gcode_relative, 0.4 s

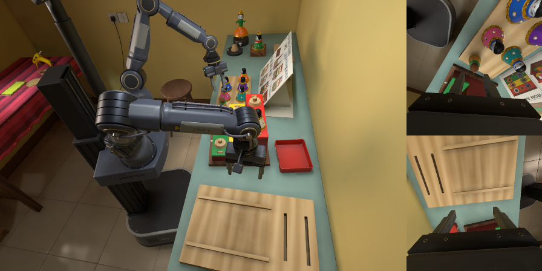R 469 -408 1022, 0 1 -100, -93 36 0, 86. L 475 175 949, 9 -34 -94, 96 27 0, 42. Base. Camera 362 -833 1670, -1 69 -72, 99 -11 -12

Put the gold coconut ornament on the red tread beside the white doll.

T2 G91 G1 X0.1 Y-0.1 Z-10.7
